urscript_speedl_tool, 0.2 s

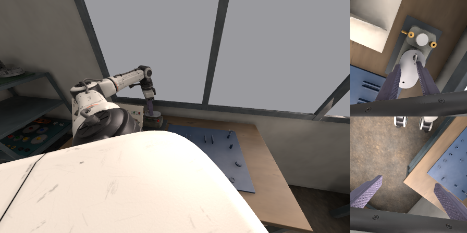R 347 164 46, 0 100 0, -34 0 94, 128. L -163 456 638, -1 100 0, -37 0 93, 39. Base. Head 70 38. Camera 587, 0 62 79, 100 0 0

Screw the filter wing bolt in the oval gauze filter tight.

speedl(in_tool([0.000, 0.000, 0.000, 0.00, 0.00, 0.00]), a=5) # right
rq_move(0) # right
speedl(in_tool([0.040, -0.066, -0.001, -0.01, -0.02, -0.27]), a=5) # left
rq_move(179) # left
set_base([0.000, 0.000, 0.00])
set_head([0.00, 0.00])
